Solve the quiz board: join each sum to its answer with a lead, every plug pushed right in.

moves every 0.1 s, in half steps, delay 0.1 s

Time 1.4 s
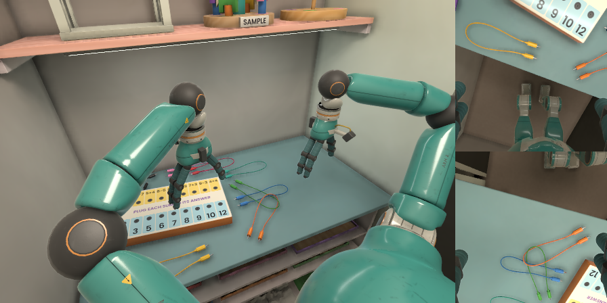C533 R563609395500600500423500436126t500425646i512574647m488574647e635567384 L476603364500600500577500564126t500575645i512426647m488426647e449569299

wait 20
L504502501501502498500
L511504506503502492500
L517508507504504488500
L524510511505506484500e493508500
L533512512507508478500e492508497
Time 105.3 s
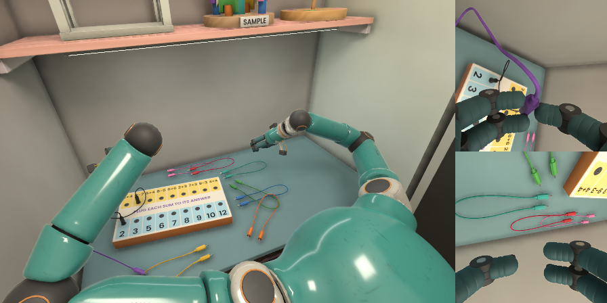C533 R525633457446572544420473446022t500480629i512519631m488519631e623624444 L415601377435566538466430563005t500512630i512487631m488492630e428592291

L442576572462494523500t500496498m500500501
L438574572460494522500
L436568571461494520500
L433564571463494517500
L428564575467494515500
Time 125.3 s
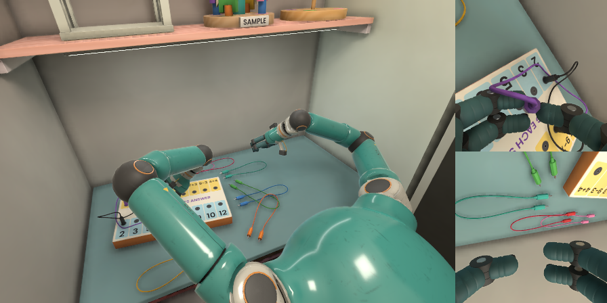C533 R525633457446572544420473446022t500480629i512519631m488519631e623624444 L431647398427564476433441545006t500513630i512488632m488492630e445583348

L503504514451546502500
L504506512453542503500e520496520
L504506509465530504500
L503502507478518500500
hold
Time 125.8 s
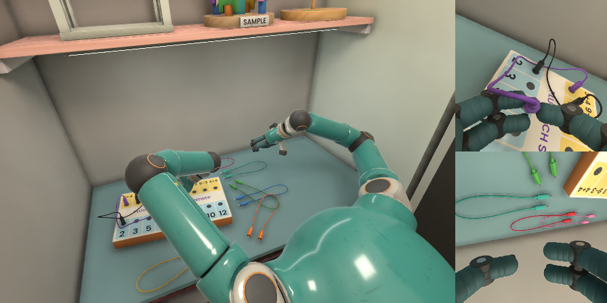C533 R525633457446572544420473446022t500480629i512519631m488519631e623624444 L432648401418553481458465584006t500513630i512488632m488492630e450583353

L500500500497502501500
hold
hold
L512500510499500490500
L522500521497500482500
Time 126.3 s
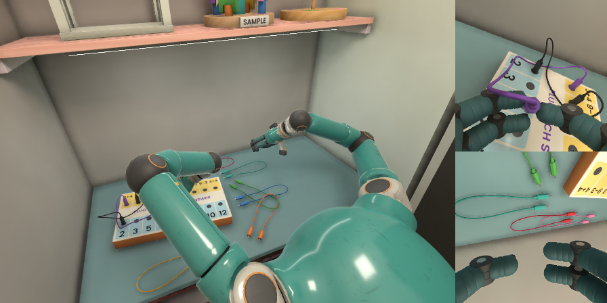C533 R525633457446572544421473446022t500480629i512519631m488519631e623624444 L432648402418553481460468586006t500513630i512488632m488492630e450583354

L527498524496500476500
L525500523495500471500
L517502518493500470500
L511504512495500471500
L507508507496500469500
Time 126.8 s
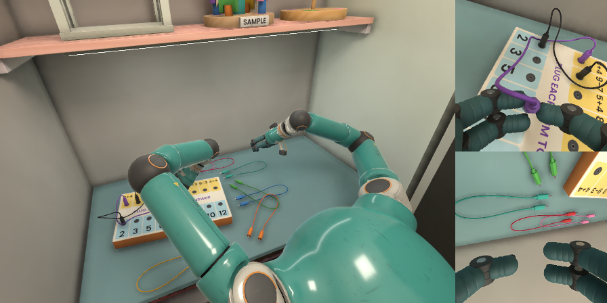C533 R525633457446572544420473446022t500480629i512519631m488519631e623624444 L438649407431570478454482587006t500513630i512488632m488492630e451584355

L504514505495500471500
L501536503495500478500
L499554502497500486500e492522505
L500556500500500493500
L500544500
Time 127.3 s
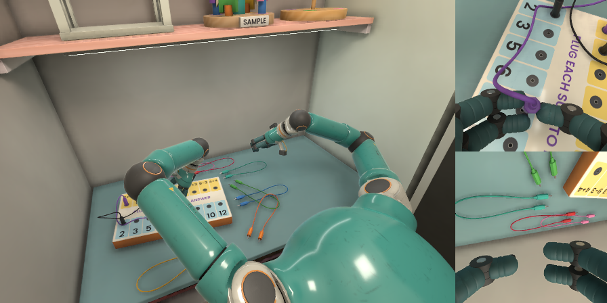C533 R525633457446572544420473446022t500480629i512519631m488519631e623624444 L440658408449583475451496587006t500513630i512488632m488492630e448589355

L500526500
hold
L500500500
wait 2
L500504500
L500506500
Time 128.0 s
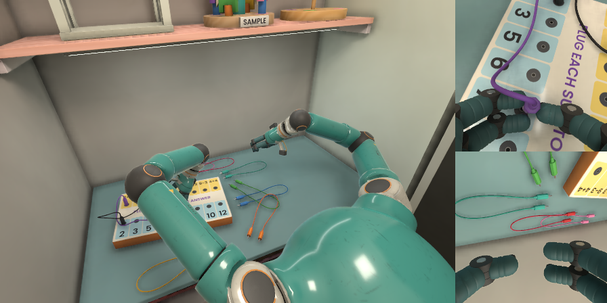C533 R525633457446572544421473446022t500480629i512519631m488519631e623624444 L440663408450583476451496587006t500513630i512488632m488492630e447592355

L503506495
L508502491
L505500492
L503498495t500497499i500504498
L501502498
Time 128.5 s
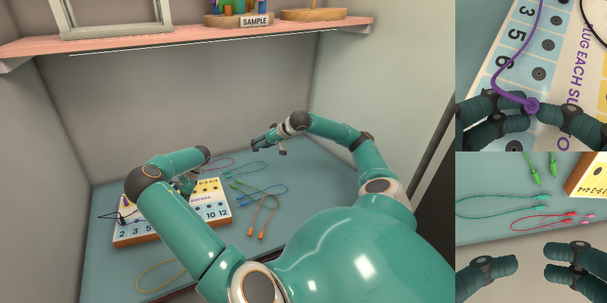C533 R525633457446572544421473446022t500480629i512519631m488519631e623624444 L441664407450583476452496587006t500513630i512488632m488492630e446592355

L500506500t500497498m500501499
L500508500501500503500t500495497i500506497m500503498
L502508501502500504500t500492495i500509495m500505497
L502508501t500490494i500510494m500506497
L500506500502500497500t500493496i500509496m500503499
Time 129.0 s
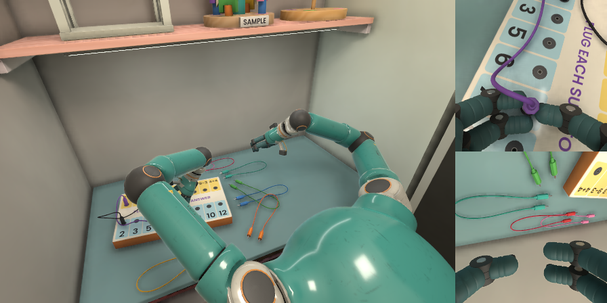C533 R525633457446572544421473446022t500480629i512519631m488519631e623624444 L441665407448582477452494587003t500512629i512488631m488496628e447592355

L501506498502500494500t500491495i500510495m500502499
L501506498502500494500t500490494i500512494m500502499
L500506500500500496500t500488493i500513493m500503498
L500506500500500496500t500487491i500515492m500504498
Lt500485490i500516491m500504497
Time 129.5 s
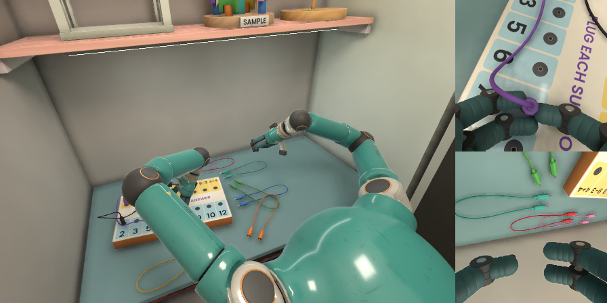C533 R525633457446572544421473446022t500480629i512519631m488519631e623624444 L441666407451585478451495587001t500511629i512488631m488499626e445593354

L501504498499500497500
Lm500503498
L501502498i500517490
hold
L501502498
L498504499502500497500
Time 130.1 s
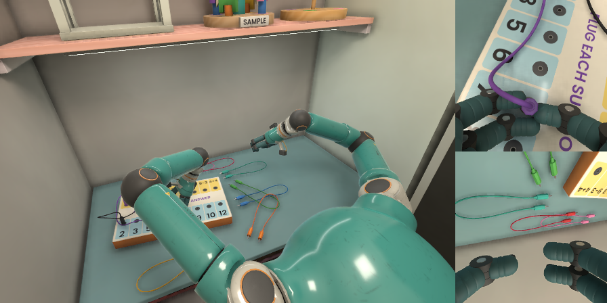C533 R525633457446572544421473446022t500480629i512519631m488519631e623624444 L441667407453585478451495587000t500511629i512487631m488501626e445593354

L498508499503500495500
L498514499
L500518500
L500520500498500499500
L501522498
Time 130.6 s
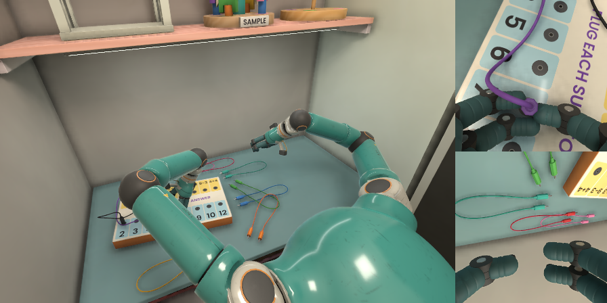C533 R525633457446572544421473446022t500480629i512519631m488519631e623624444 L441668407454587479451495587000t500510628i512487631m488501626e444594353

hold
L503516499t500491495i500512495m500502499
L503510499t500498499i500503499m500501500
L503506499t500501500i500499500m500499500
L503498499t500503500i500498500m500497500
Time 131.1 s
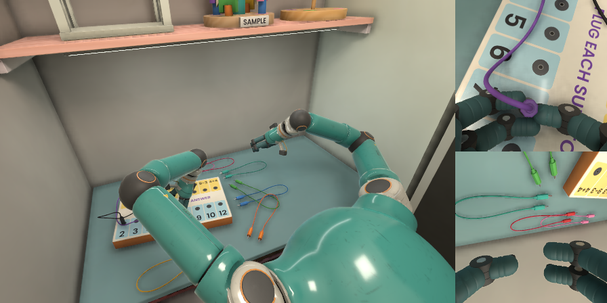C533 R525633457446572544421473446022t500480629i512519631m488519631e623624444 L441669407455587479451495587000t500511628i512487631m488501626e444594353

L500488500t500504500i500497500m500496500
L500478500t500505501i500495500m500492501e504486498
L500476500501500506500t500513502i500487499m500480503e508478498
L502480497504502519500t500515502i500487500m500481504e515480507
L506486494506502532500i500492499m500481503
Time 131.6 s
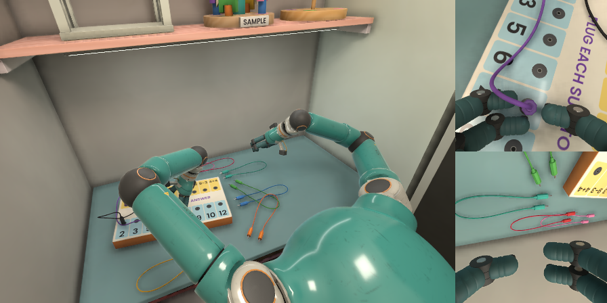C533 R525633457446572544421473446022t500480629i512519631m488519631e623624444 L441664407452585480451493587022t500521630i512477631m488487628e444592353

L504488493506502539500i500497500m500489502
L504488493505502541500m500493501
L504488493506502539500m500497501
L503490495506502532500t500500499
L502496497503502518500
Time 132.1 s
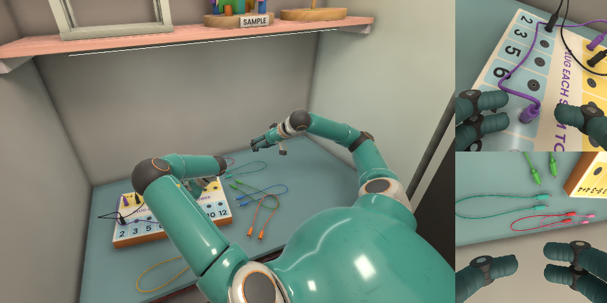C533 R525633457446572544420473446022t500480629i512519631m488519631e623624444 L441661405425564485460472587041t500530630i512472631m488473630e451589357

hold
hold
L500500500
hold
L504494500
L515480502
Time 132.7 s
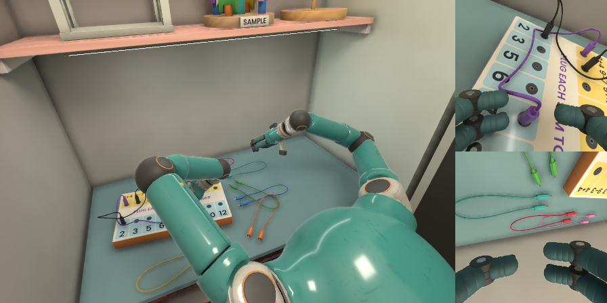C533 R525633457446572544421473446022t500480629i512519631m488519631e623624444 L441660405421560486461470587040t500530629i512472631m488473631e452588359

L530458505
L548428510
L562408511e540452504
L568400512e549448505
L562412506504498493500t500494500i500505500m500505500e533454493
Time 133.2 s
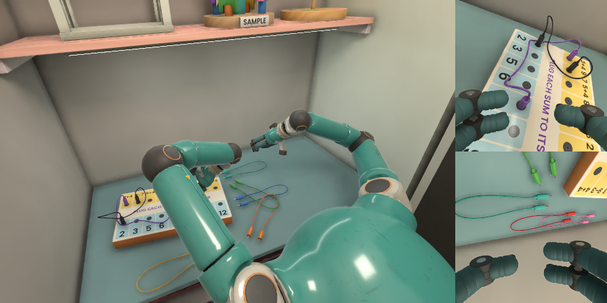C533 R525633457446572544420473446022t500480629i512519631m488519631e623624444 L454643407421560486462470587040t500530629i512472631m488473631e458581359

L536452485516498472500e480466457
L513484465528500452500i500505500m500505500
L503502454534498443500i500505500m500505500
L505506451534496439500t500498500i500505500
L508510450530496438500t500498500i500503500
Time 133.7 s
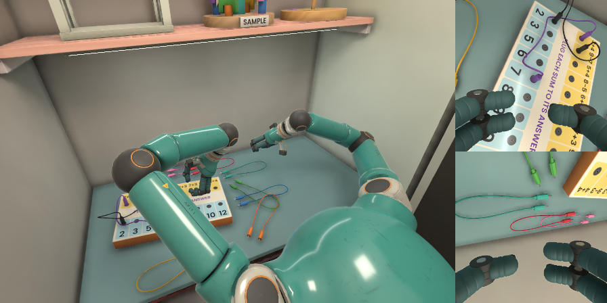C533 R525633457446572544421473445022t500480629i512519631m488519631e623624444 L462634401448586502449468580028t500524629i512478631m488479631e450573344

L506516449527494439500t500497500e417550381
L506522447525494438500t500499499i500502499m500502499
L506530447524494437500t500501500i500501500m500501500
L506536449520494435500t500499500i500502500m500502500
L506546449518496435500i500499501m500499501
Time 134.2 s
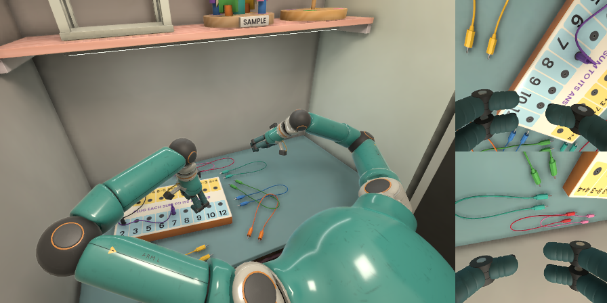C533 R525633457446572544421473445022t500480629i512519631m488519631e623624444 L465641387504597524430485570024t500522629i512481630m488481630e429586311

L506554454515496439500i500499500m500499500
L505566458513496442500m500499500
L504578467510498447500
L503582476508498458500
L500568488503498476500
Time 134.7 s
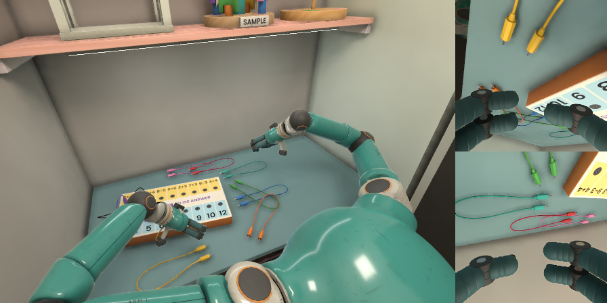C533 R525633457446572544421473446022t500480629i512519631m488519631e623624444 L468658376551578537428516567023t500520629i512481630m488481630e427600283

L499548494502500489500
L501526498
hold
hold
L500510500497502501500
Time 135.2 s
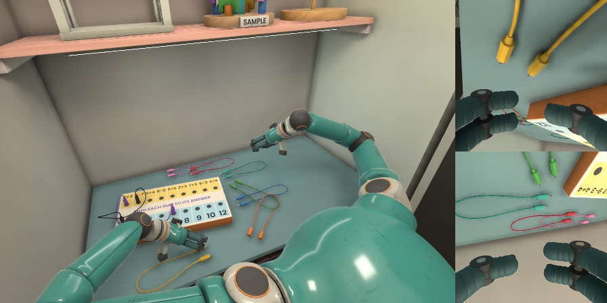C533 R525633457446572544420473446022t500480629i512519631m488519631e623624444 L468667375557573538429520567023t500520629i512481630m488481630e427602282

L502524501496506500500
L503534502493510496500
L504538500492512495500e491502537
L503534499493508496500e493500529
L500528500e496506521
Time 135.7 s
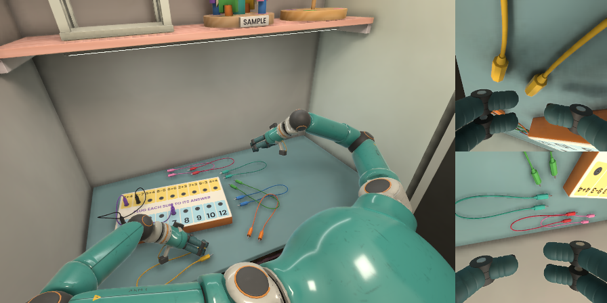C533 R525633457446572544420473446022t500480629i512519631m488519631e623624444 L469674375561573530435526571023t500520629i512481630m488481630e425604288

L500526500497502501500e495510511
L500520500e496508510
L500512500500500500500
hold
Lt500496501i500505500m500505500
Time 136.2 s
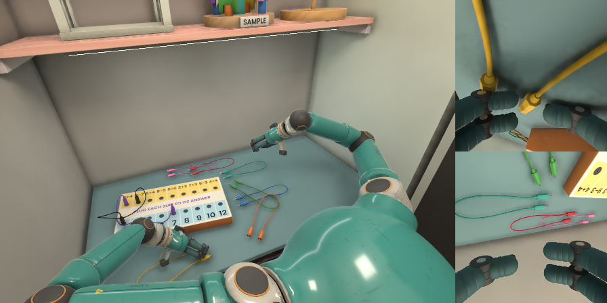C533 R525633457446572544421473446022t500480629i512519631m488519631e623624444 L469679375562573529435526572021t500519628i512481630m488481630e424605291

hold
Lt500496501i500505500m500505500
Lt500497500i500505500m500505500
Lt500497500i500505500m500505500
Lt500497500
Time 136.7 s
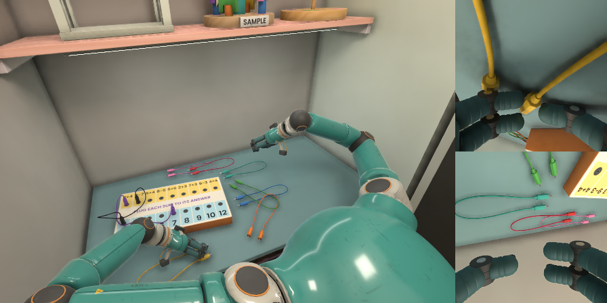C533 R525633457446572544421473446022t500480629i512519631m488519631e623624444 L469679375562573529435526572011t500515629i512486630m488487631e424605291

Lt500501500i500501500m500501500
Lt500495497i500505498m500504498
Lt500490493i500509495m500509495
Lt500488492i500512494m500510494
Lt500490493i500511494m500506496
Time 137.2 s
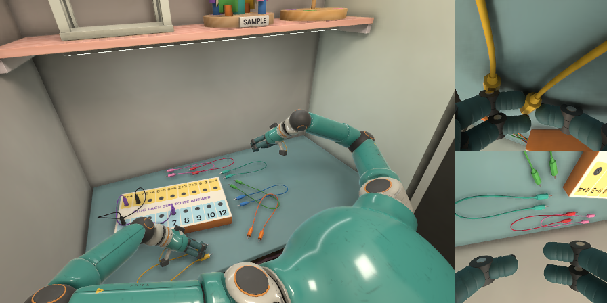C533 R525633457446572544421473446022t500480629i512519631m488519631e623624444 L469679375562573528436527571004t500512628i512486631m488495628e424605292

Lt500491495i500513494m500503499
Lt500493497i500512495m500499502
L501504498t500494497i500510495m500498502
L501500498t500496498i500509496m500497502
L501492498t500498499i500508497m500496502
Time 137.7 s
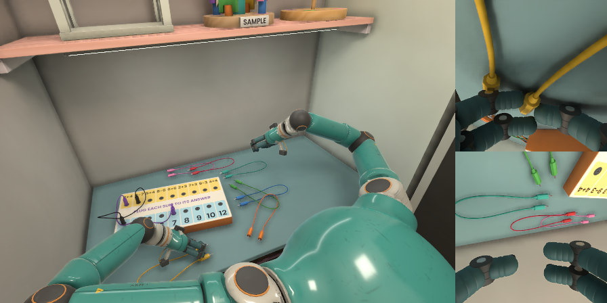C533 R525633457446572544421473446022t500480629i512519631m488519631e623624444 L469679375562573528436527571002t500511629i512486631m488498627e424605292

L501474498t500499499i500506497m500496502
L500452500t500500499i500505498m500496502
L500456500
L500478500t500499499
hold
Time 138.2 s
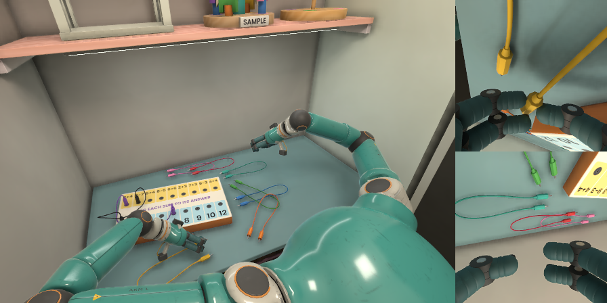C533 R525633457446572544421473446022t500480629i512519631m488519631e623624444 L469670375562573529435526572006t500513629i512488631m488493629e425603289

hold
L499480502
L495454504500500504500
L486428515493500519500
L477412525487500532500
